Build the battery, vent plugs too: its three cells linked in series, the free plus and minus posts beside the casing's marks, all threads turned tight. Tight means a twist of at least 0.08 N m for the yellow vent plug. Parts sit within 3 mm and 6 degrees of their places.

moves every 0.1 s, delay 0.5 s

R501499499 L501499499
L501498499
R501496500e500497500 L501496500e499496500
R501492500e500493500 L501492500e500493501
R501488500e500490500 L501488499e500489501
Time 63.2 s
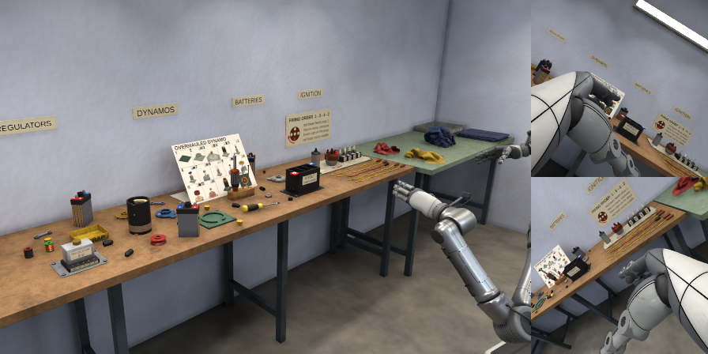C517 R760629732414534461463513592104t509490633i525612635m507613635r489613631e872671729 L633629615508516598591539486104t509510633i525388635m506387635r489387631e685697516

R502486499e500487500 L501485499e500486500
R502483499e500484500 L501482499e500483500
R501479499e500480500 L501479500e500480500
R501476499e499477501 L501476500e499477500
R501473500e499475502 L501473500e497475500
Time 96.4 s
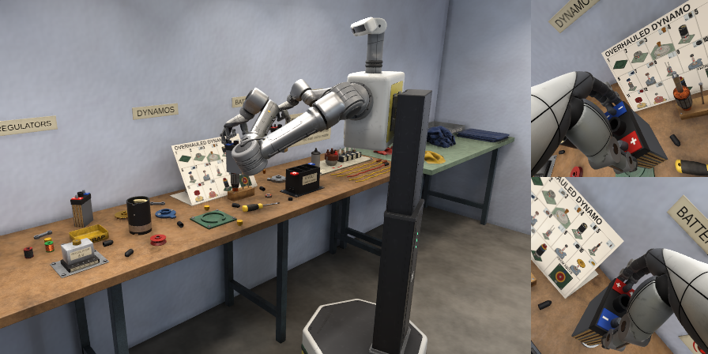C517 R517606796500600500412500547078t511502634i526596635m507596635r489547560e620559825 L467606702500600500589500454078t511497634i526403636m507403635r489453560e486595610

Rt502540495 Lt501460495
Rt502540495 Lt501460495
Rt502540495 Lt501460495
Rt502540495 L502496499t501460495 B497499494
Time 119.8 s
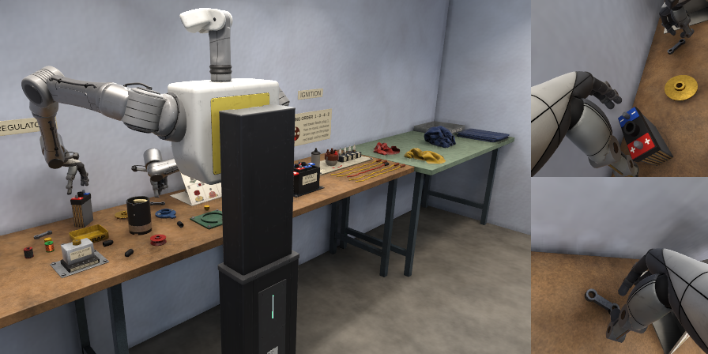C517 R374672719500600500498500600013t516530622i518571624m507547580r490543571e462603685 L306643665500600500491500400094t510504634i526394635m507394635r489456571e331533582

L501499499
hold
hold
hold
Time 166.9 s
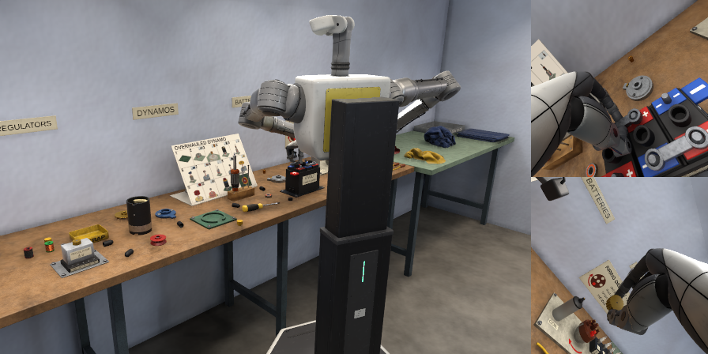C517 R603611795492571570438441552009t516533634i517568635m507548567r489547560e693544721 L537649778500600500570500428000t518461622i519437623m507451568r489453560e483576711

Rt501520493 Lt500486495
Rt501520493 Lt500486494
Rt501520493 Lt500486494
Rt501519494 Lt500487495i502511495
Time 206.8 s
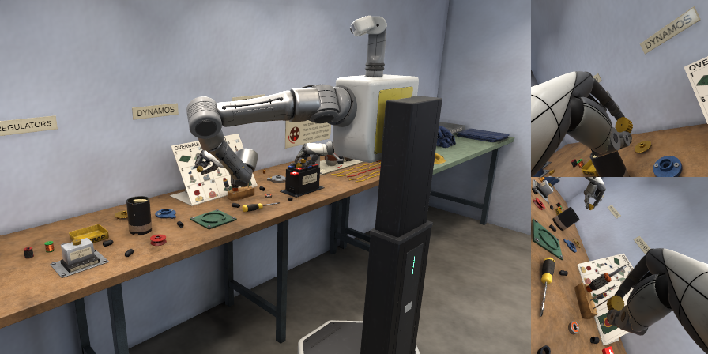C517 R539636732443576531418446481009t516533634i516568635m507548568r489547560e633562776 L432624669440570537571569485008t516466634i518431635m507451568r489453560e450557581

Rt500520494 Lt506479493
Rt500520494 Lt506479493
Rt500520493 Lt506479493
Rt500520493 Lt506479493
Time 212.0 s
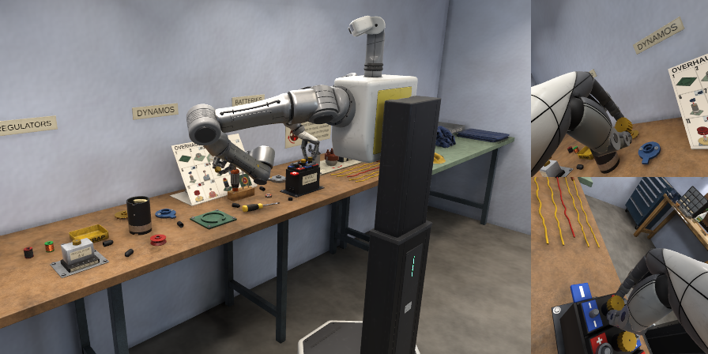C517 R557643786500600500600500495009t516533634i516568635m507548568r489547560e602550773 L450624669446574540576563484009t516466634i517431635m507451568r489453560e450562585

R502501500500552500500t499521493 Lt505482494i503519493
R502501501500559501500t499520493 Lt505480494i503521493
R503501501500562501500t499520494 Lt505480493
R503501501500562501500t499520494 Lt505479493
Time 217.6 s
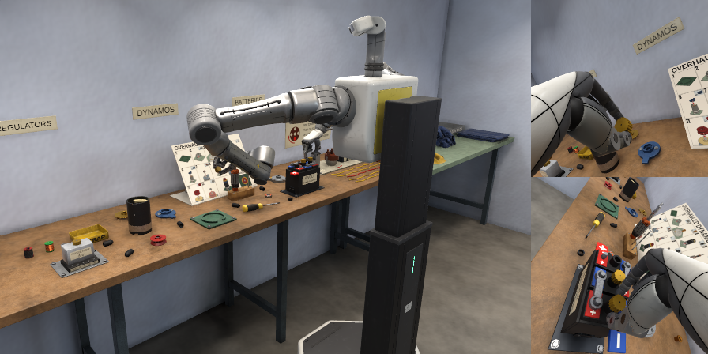C517 R558643786500600501415501447016t515529634i517573635m507548568r489547560e639538776 L451624669446574540576563484008t516466634i516431635m507451568r489453560e450562585

R500498498500438498500t500499501m499500506r500499506
R500499498501438498500t500503500i499496500
R501500499501438498500t501505500i500496500
R502500499501441499500t501505500i500496500
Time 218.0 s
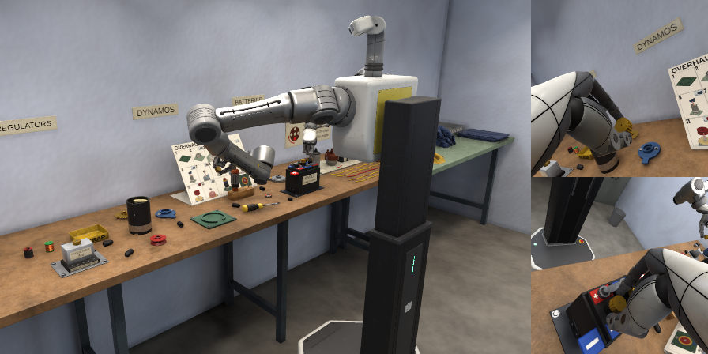C517 R558643787499600501488500401017t515528634i517574635m507547572r489545564e618544776 L451624669446574540576563484009t516466634i516431635m507451568r489453560e450562585

R502499499500446499500t500504500i500495500e485488494
R501498499500463499500t500499500
R501499499501483499500t500504499i500497499r500500499e498501499
Rt501512497i502491497m500500498r500500497
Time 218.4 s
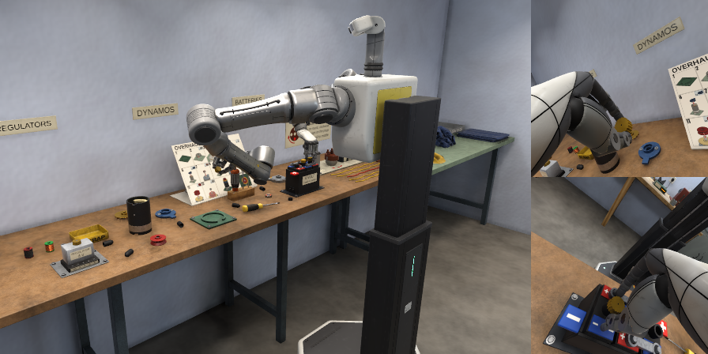C517 R557643786499600500569501428017t515527634i516573635m507547579r489543571e600545773 L450624669446574540576563484009t516466634i516431635m507451568r489453560e450562585

R502500500500500500500t502520494i503483494m500500496
R501499500t502521493i503482493r500500497
R501499500500501500500t502521493i503481493m500500497r500500497
R502499500500514500500t502521493m500500497r500500497
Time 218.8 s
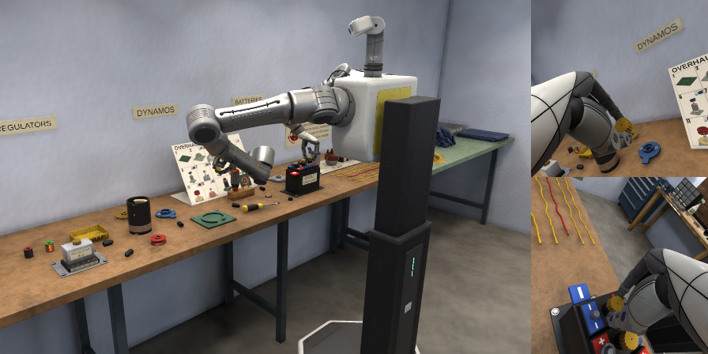C517 R557643786500600499600500492012t515530635i516569636m507547580r489543571e594539770 L450624668446574540576563484009t516466634i516431635m507451568r489453560e450562585

R502499501500533500500t502520493m500500497r500501497
R502499501500549500500t502521493m500500497r500501497
R502499501500558500500t502521493m500500497r500501497
R503499501500562501500t502520493m500500497r500501497
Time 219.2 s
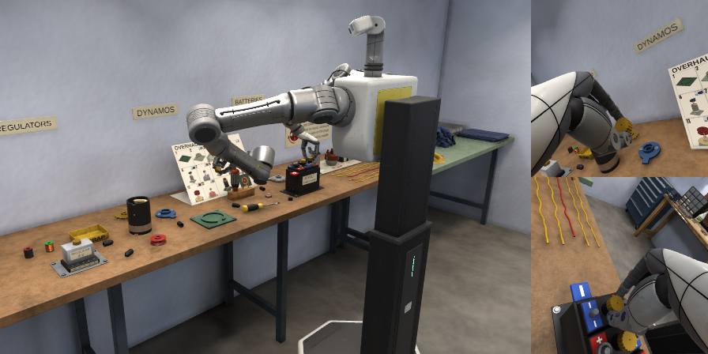C517 R557643786500600500600500496009t516532634i517567635m507547577r489543568e594539770 L450624669446574540576563484009t516466634i516431635m507451568r489453560e450562585

R504499501500563501500t502520493m500500497e535513509
R504499501500563501500t502520493m500501497r500501498
R504499501500562501500t502521494r500501499
R505499501500563501500t502521494r500501499
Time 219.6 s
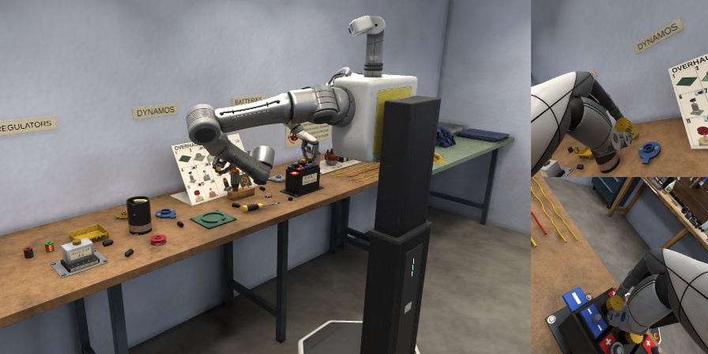C517 R557643786500600500590500457009t516533634i517567635m507547573r489544564e597545772 L450624668446574540576563484009t516466634i516431635m507451568r489453560e450562585

R506499500500563501500t502521494 Lt503481494
R506499500500563501500t502520493
R505499499500562501500t502520493e554486497
R505499498500563501500t502519494e546483494
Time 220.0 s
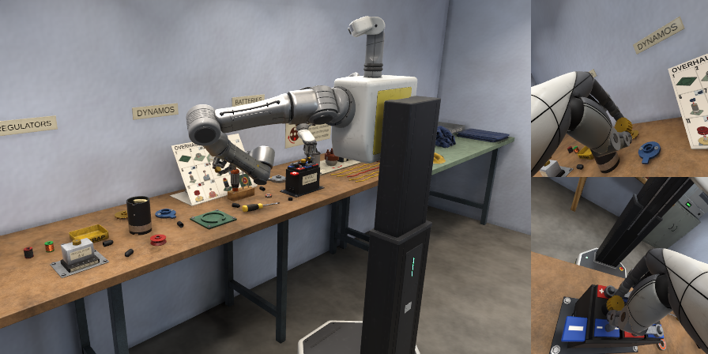C517 R556643786501600501524500403009t516532634i517567635m507548569r489545561e611550775 L450624668446574540576563484009t516466634i516431635m507451568r489453560e450562584

R504499498500563501500t502518494e533480495 Lt502481494
R504499497500563502500t501518494e514473496 Lt502481494
R502499496500562502500t501518494e487465499 Lt502481494
R501499496500562501500t501518494i503479493e474470500 Lt502481494
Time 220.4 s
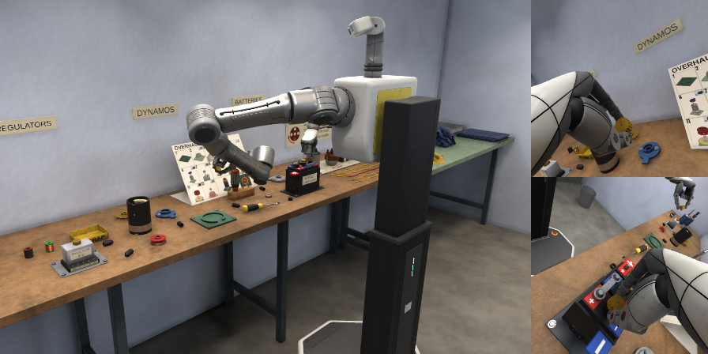C517 R557643787501600501440501420009t516533634i517568635m507548568r489546560e634548777 L450624669446574540576563484009t516466634i516431635m507451568r489453560e450562584

R500498497501563501500t501517494i503479493e478490502 Lt502481494
R502499498501563499500t501518494i503479493e484518504 Lt502481494
R504499497501562498500t502520494e481527506 Lt502481494
R503499496500559498500t502520494e466522505 Lt502481494
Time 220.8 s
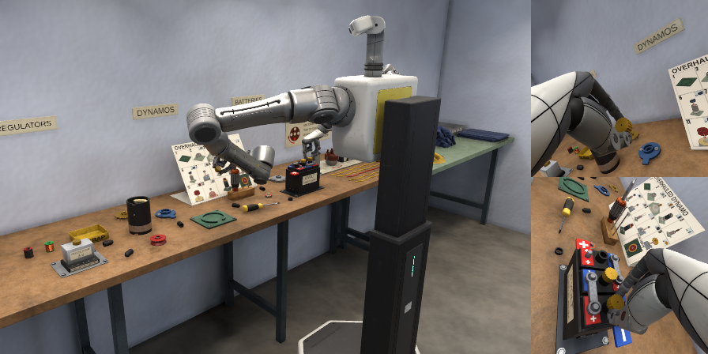C517 R557643787501600500400501497008t516534634i517569635m507548568r489546560e647538775 L451623669446574540576563484009t516466634i516431635m507451568r489453560e450562585

R502499496500554499500t501518495i503482494e458514503 Lt502481494
R501498496501537499500t500508498i501491498 Lt502481494
R501497497t500499500i500499500 Lt502481494
R502497498501490499500i500500499 Lt502481494
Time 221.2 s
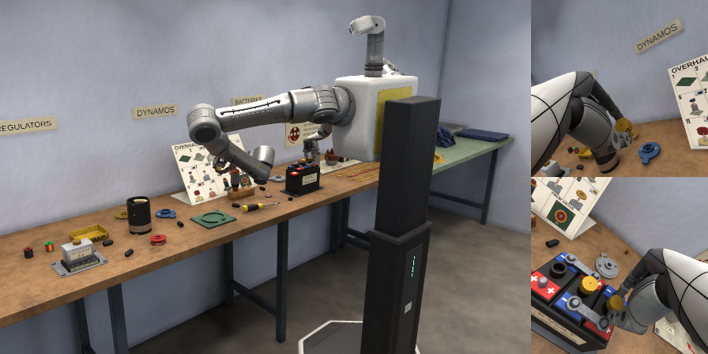C517 R557643787498600499435499576009t516533634i517568635m507548568r489546560e641534776 L451624669446574540576563484009t516466634i516431635m507451568r489453560e450562585

R502498499500467499500t500499500 Lt502481494
R502498500500451500500t500499500i500499500e538490498 Lt502481494
R502498500500442500500t499497500i500501500 Lt502482494
R502499499500438501500t499495500i500503500m500500502r500499502e536491494 Lt502482494
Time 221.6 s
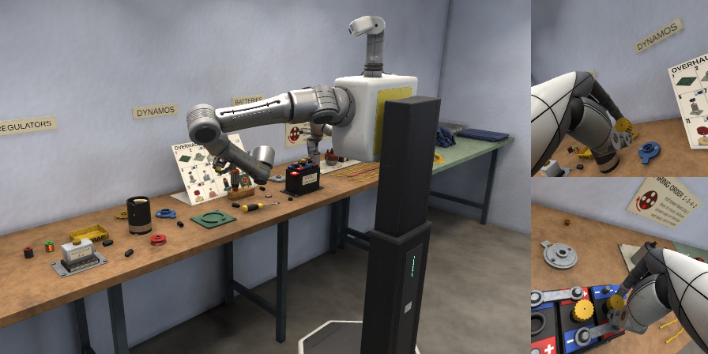C517 R558643786499600499501501600009t516533634i516569635m507548568r489546560e629540777 L450624669446574540576563484009t516466634i516431635m507451568r489453560e450562585

R502500499500437501500i500504500m500497504r500499505 Lt502481494
R502499500499437501500t499496500m500499507r500497507 Lt502481494
R502499500499437501500i500501500m500500507r500498507 Lt502481494
R502498500499437500500m500500503r500499505 Lt502481494
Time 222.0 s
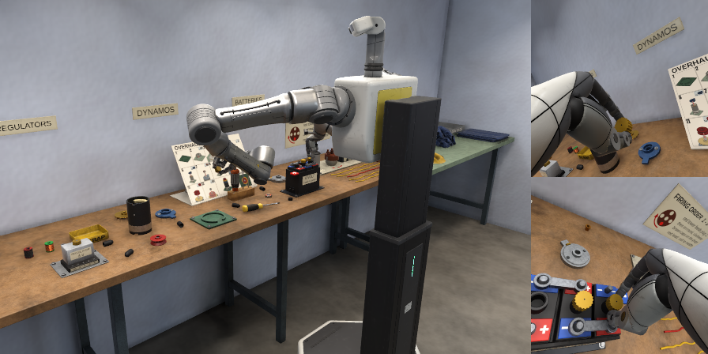C517 R558643786500600500465500594011t516532634i516571635m507548568r489546560e636539777 L451624669446574540576563484009t516466634i516431635m507451568r489453560e450562585

R501499500499437500500m500500502r500500503 Lt502481494
R500498500499438500500m500500502r500500502 Lt502481494
R500499499499438500500m500501504 Lt502481494
R500498499499437500500m500500502e449523503 Lt502481494
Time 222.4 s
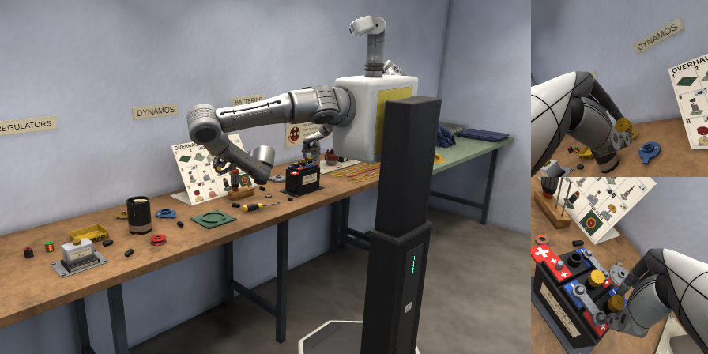C517 R557643786501600501405500533017t515527634i516575636m507546572r489544565e648535775 L451624668446574540576563484009t516466634i516432635m507451568r489453560e450562585

R500498499500437499500m500501502 Lt502481494
R500499499500438498500 Lt502481494
R499498498500438498500e442518493 Lt502481494
R499499498500437499500 Lt502481494
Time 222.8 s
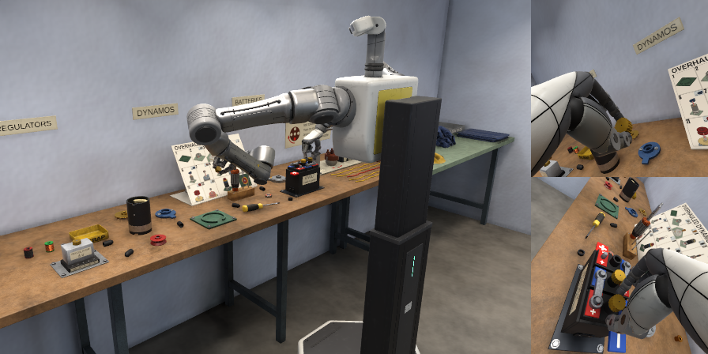C517 R558643786500600501415500447019t515526634i516576635m507546577r489543570e638537776 L451624669446574540576563484009t516466634i516432635m507451568r489453560e450562585

R500499498500437499500i500499500 Lt502481494
R500499498501438498500t500503500i500495500 Lt502481494
R502500498501438498500t501507500i501495500 Lt502481494
R501500499500441499500t500504500i500495500e478491492 Lt502481494
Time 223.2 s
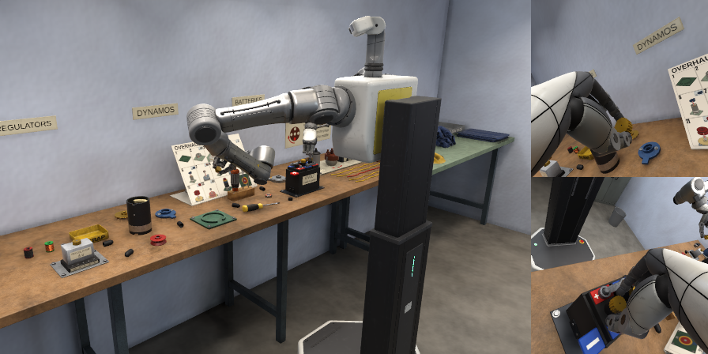C517 R558643787499600501488500401019t515526634i516576635m507547579r489543571e618544776 L451624669446574540576563484009t516466634i516432635m507451568r489453560e450562585

R501499499500446499500t500503500i500495500 Lt502481494
R501499499501463499500t500501500i500498500 Lt502481494
R500499498501483499500t501510497i502491497m500500498r500500498 Lt502481494
Rt502518495i503484494m500500496r500500497 Lt501481494
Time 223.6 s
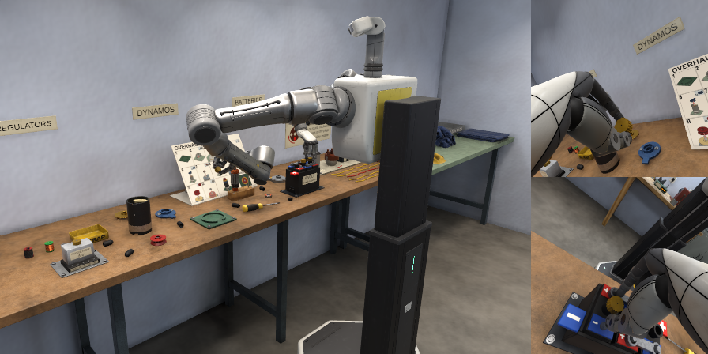C517 R557643786499600500569501428018t515526634i516574635m507547580r489543571e600545773 L450624669446574540576563484009t516466634i516432635m507451568r489453560e450562584

R501499499500500500500t502520494i503481493r500500497 Lt501481494
Rt502520494i503480493m500500497r500500497 Lt501481494
R501499500500514500500t502520494m500500497r500500497 Lt501481494
R501499500500534500500t502520494i503481493m500500497r500500497 Lt501481494
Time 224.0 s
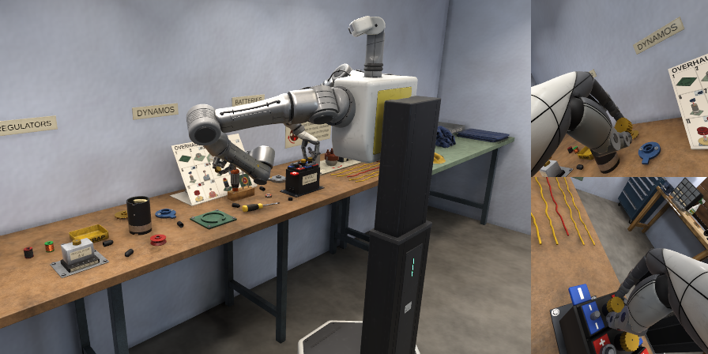C517 R557643786500600500600500492012t515530634i516569636m507547580r489543571e594539770 L451624669446574540576563484009t516466634i516432635m507451568r489453560e450562585

R502499500500550501500t502519494m500500497r500501497 Lt501481494
R502499501500557501500t502519494m500500497r500501497 Lt501481494
R502499501500561501500t502519494m500500497r500501497e525519508 Lt501481494
R503499501500562501500t502519494m500500497 Lt501481494
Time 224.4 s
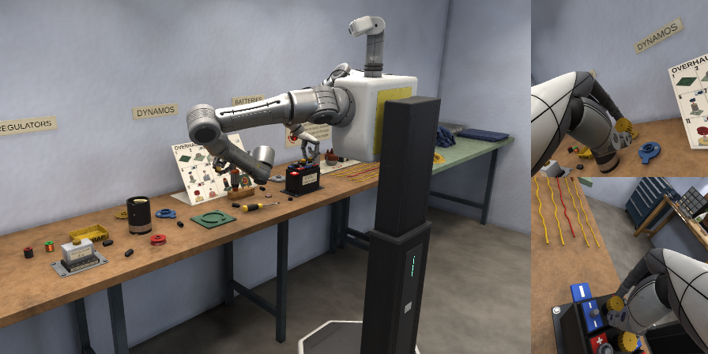C517 R557643786500600500600500496009t516532634i517567635m507548576r489543567e594539770 L450624669446574540576563484009t516466634i516432635m507451568r489453560e450562585

R503499501500562501500t502519494m500501497r500501498 Lt501481494
R504499501500562501500t502519494r500502499 Lt501481494
R504499501500563501500t502519494 Lt501481494
R504499500500563501500t502519494e558493504 Lt501481494
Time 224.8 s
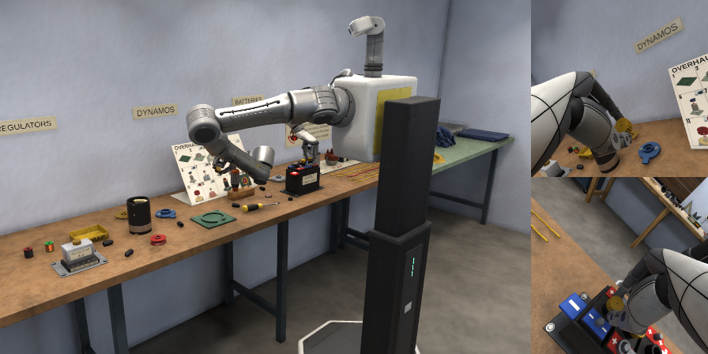C517 R557643786500600500579500438009t516532634i517568635m507548572r489544563e599547772 L450624669446574540576563484009t516466634i516432635m507451568r489453560e450562584

R505499500500563501500t502519494e558489500 Lt501481494
R505499499500563501500t502519494e553486496 Lt501481494
R505499499500562502500t502518494 Lt501481494
R504499498501562502500t502518494 Lt501481494
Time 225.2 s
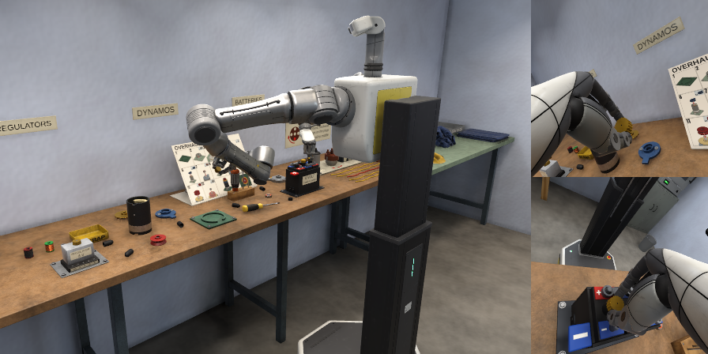C517 R557643786501600501502501400009t516533634i517568635m507549568r489546561e616550776 L450624668446574540576563484009t516466634i516432635m507451568r489453560e450562584

R504499497501562501500t502517494 Lt501481494
R502499497500563501500t502517495 Lt501481494
R501498497500562502500t501517495e478474500 Lt501481494
R501498497501563501500t501517494i502478492e482495502 Lt501481494
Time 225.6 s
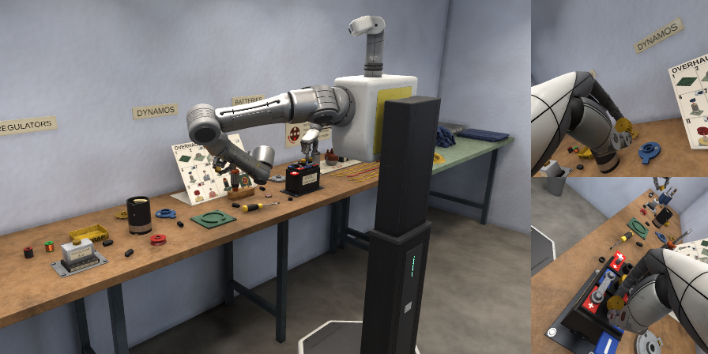C517 R557643787502600500423501436009t516533634i517569635m507549568r489547561e639545777 L450624669446574540576563484009t516466634i516432635m507451568r489453560e450562585

R503499497501563499500t502519494i502481493e484517504 Lt501481494
R504500495500562498500t502521493 Lt501481494
R504500495500559498500t502521493 Lt501481494
R501500494501554498500t502518494i502484494 Lt501481494
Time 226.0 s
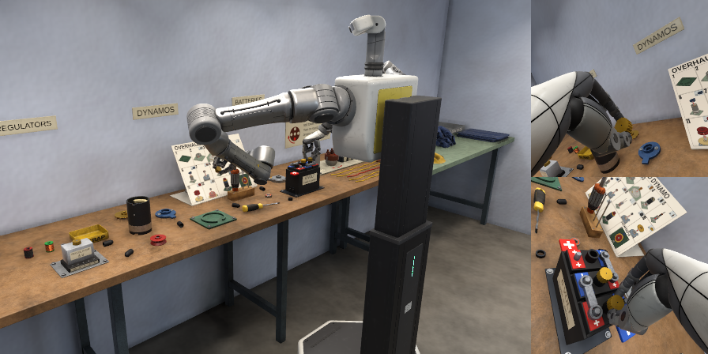C517 R557643787500600499402500519009t516534634i518569635m507549568r489547561e646534775 L451624669446574540576563484009t516466634i516432635m507451568r489453560e450562585

R498498494501537498500t501507498i501493498e461506501 Lt501481494
R496497495501516499500t499497501i500502501e478501500 Lt501481494
R495497497501504499500t499496501i500503501 Lt501481494
R497497498t499497501 Lt501481494
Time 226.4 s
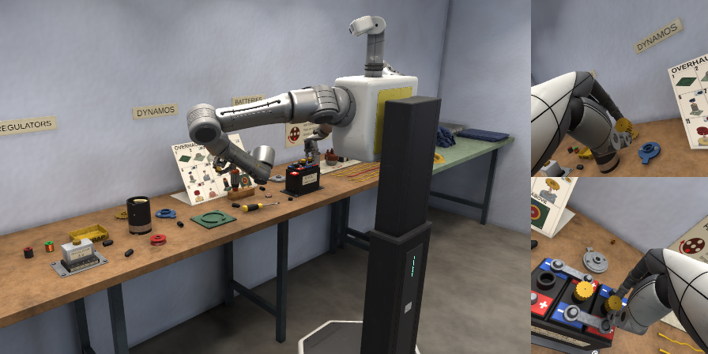C517 R558643787499600499453500588009t516533634i517567635m507549568r489547561e639536776 L451624669446574540576563484009t516466634i516432635m507451568r489453560e450562585

R499493498t500498500i501500499 Lt501481494
R500487498t500497500i501500499 Lt501481494
R500479497502497502500t499496500i500502500 Lt501481494
R501472496505494503500i500502500 Lt501481494
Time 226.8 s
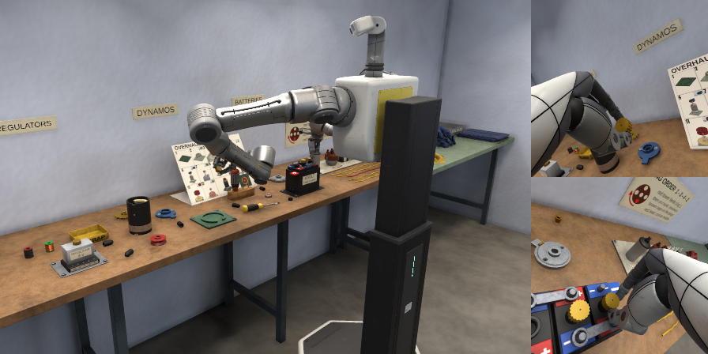C517 R559643786499600499504501600007t516534633i517567635m507549568r489547561e627539777 L451624669446574540576563484009t516466634i516432635m507451568r489453560e450562585

R501472495509490505500t500497500i500503500m500499505r500498504 Lt501481494
R500475494512487508500i500502500m500498508r500497507e518495499 Lt501481494
R499479493515484509500i499502500m500498508r500497507e523506500 Lt501481494
R498480492517482509500m499500506r500499506e526515500 Lt501481494
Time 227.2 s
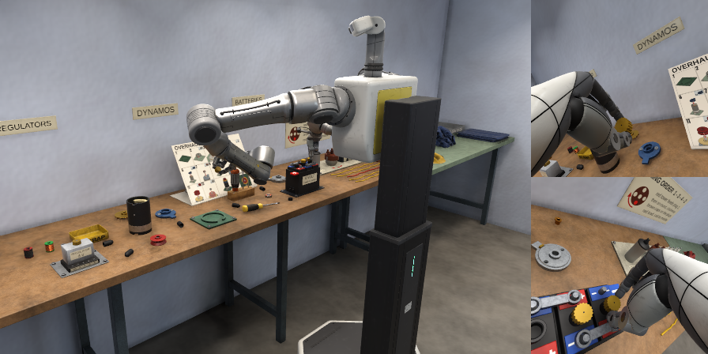C517 R557641786500600500505500600013t515530634i517571635m507549568r489547561e627538777 L450624669446574540576563484009t516466634i516432635m507451568r489453560e450562585

R499481491518482508500e521515499 Lt501481494
R499481491519482508500m500500502 Lt501481494
R499482491520483507500m500500502r500500501e517514499 Lt501481494
R499482491521483506500e518518498 Lt501481494
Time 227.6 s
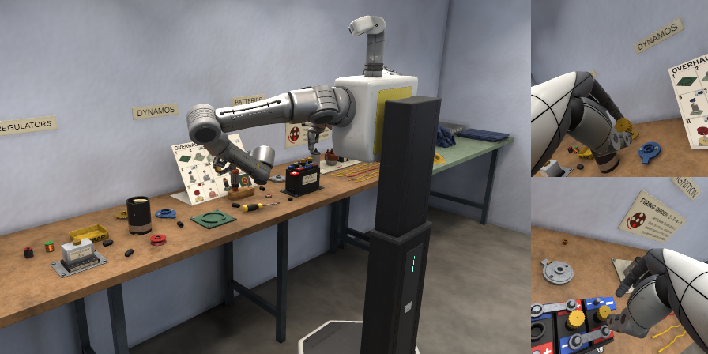C517 R557630785492599511493488599017t515527634i517573635m507547573r489544565e634534776 L451624668446574540576563484009t516466634i516432635m507451568r489453560e450562585

R499484492520485505500e512515498 Lt501481494
R499486493518487504500e505507499 Lt501481494
R499489495515490503500 Lt501481494
R499491496512492502500 Lt501481494
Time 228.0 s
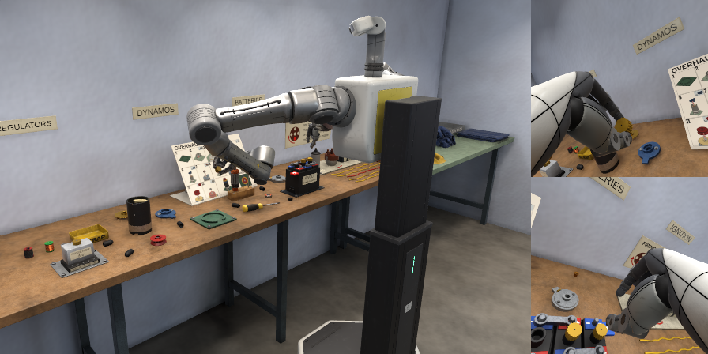C517 R555621782476592531471462588018t515526634i516575635m507547578r489543570e643539776 L451624669446574540576563484009t516466634i516432635m507451568r489453560e450562585

R500495497507496501500 Lt501481494
Lt500481494
Lt500481494
Lt500481494
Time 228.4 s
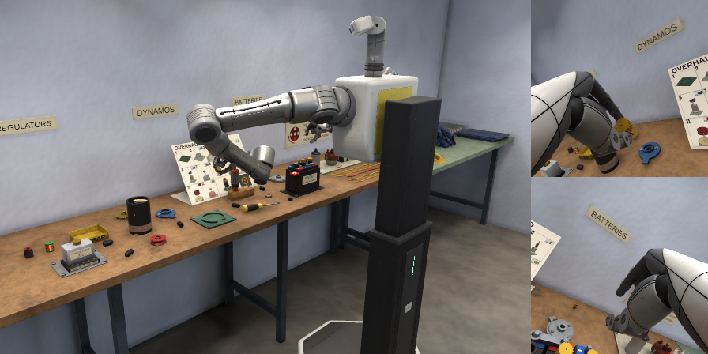C517 R554614780462579549458438567018t515526634i516575635m507546579r489543571e648544775 L451624669446574540576563484009t516466634i516432635m507451568r489453560e450562585

Lt500481494
Lt500481494 B501495495
Lt500481494 B502484484
Lt500481494 B504469470
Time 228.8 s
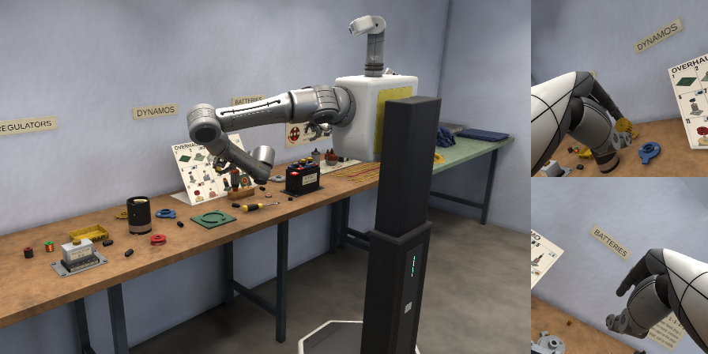C517 R553611779457572555455431556018t515526634i516575635m507546579r489543571e648544775 L451624669446574540576563484009t516466634i516432635m507451568r489453560e450562585

R505501504500499501500 Lt500481494 B505456457
Lt500481494 B506446447
Lt500481494 B506439440
Lt500481494 B506437438
Lt500481494 B505439440
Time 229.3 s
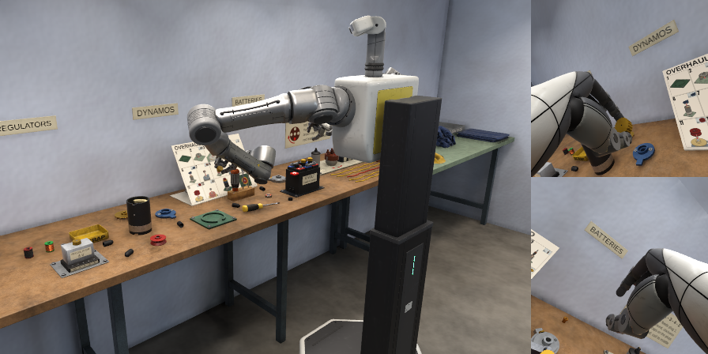C517 R559611782459572556456431557018t515526634i516575635m507546579r489543571e653544776 L453624675448574542576563482009t516466634i516432635m507451568r489453560e451562590

Lt500481494 B505446447
Lt500481494 B504456456
Lt500481494 B504469468
R496498497 Lt500481494 B502483483
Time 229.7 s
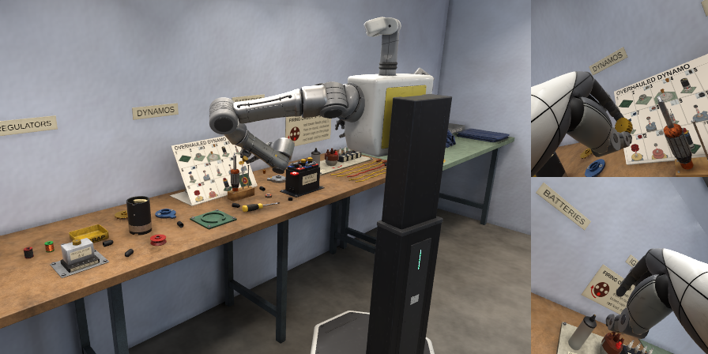C517 R602612806467572561466430563018t515526634i516575635m507546579r489543571e689544783 L480624716455574549571563470009t516466634i516432635m507451568r489453560e461562628

Lt500481494
Lt500481494
Lt500481494
Lt500481494
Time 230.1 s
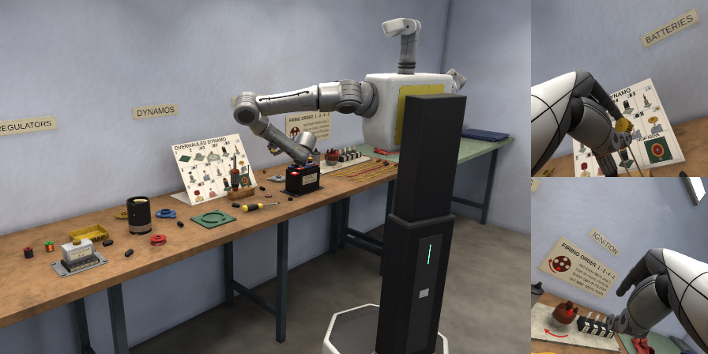C517 R643612819476572565476430567018t515526634i516575635m507546579r489543571e728544784 L510623748462574555566564460009t516466634i516432635m507451568r489453560e479562665

Lt500481494i504521492
Lt500481494
Lt500481494
Lt500480493i503521492
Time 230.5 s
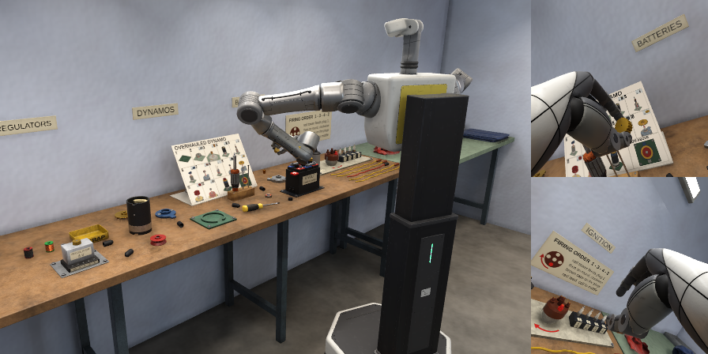C517 R646611819477572566476430568018t515526634i516575635m507546579r489543571e735545784 L512624750463574556566563459009t516466634i516432635m507451568r489453560e483562672

Lt500479493
Lt500479493
L502500500499500499500t500479493
L508502505495500497500t500479493
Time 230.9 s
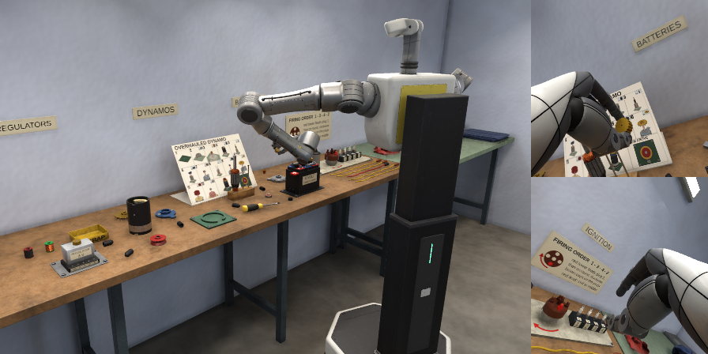C517 R648612820477572566477430568018t515526634i516575635m507546579r489543571e735544784 L513624751463574556566563459009t516467634i517432635m507451568r489453560e483562672

L514504511491500494500t500479493
L521507516485500490500t500479493
L527511520481500487500t500479493e507493531
L531512524478500486500t500479493e509491537
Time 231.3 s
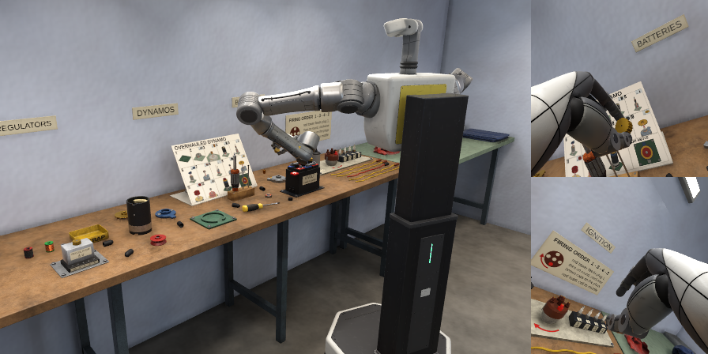C517 R647611820477572566477430568018t515526634i516575635m507546579r489543571e735544784 L513624751463574556566563459009t516467634i517432635m507451568r489453560e483562672

L532513525477500485500t500479493e512491539
L531512523478500486500t500479493e513492537
L527511520480500487500t500479493e513490534
L521508515484500489500t500479493
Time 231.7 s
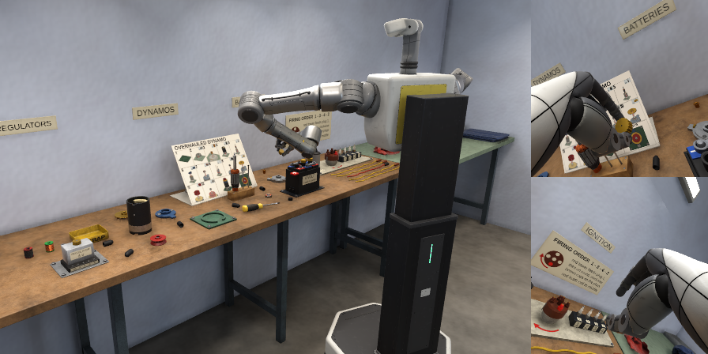C517 R647611820477572566477430568018t515526634i516575635m507546579r489543571e735544784 L520627756472586543572548450009t516467634i517432635m507451568r489453560e484562677

L515505510489500492500t500479493
L508502504t501479493
Lt501479493
Lt501479493
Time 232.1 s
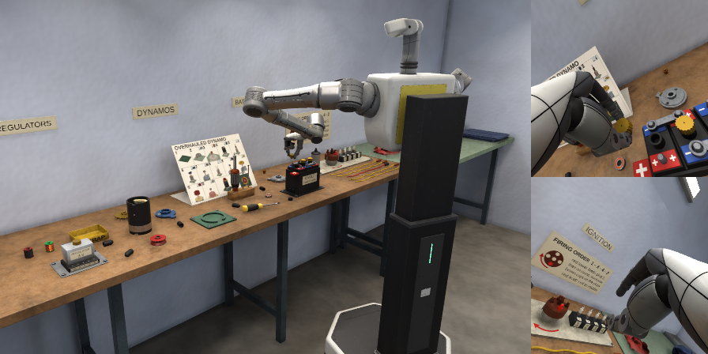C517 R647611820477572566477430568018t515526634i516575635m507546579r489543571e735544784 L533634765491599513579515440009t516467634i517432635m507451568r489453560e489559693

Lt501479493
Lt501479493
Lt501479493
L498500499t501479493
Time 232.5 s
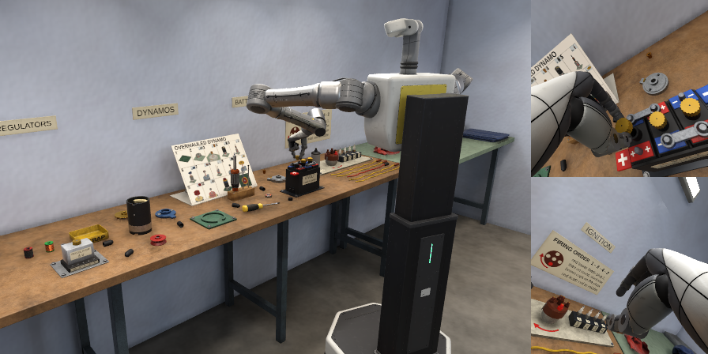C517 R647611820477572566477430568018t515526634i516575635m507546579r489543571e735544784 L539636769500600500579500439009t516467634i517432635m507451568r489453560e492557701

Lt501479493
Lt501479493
Lt501479493
Lt501479493
Lt501479493
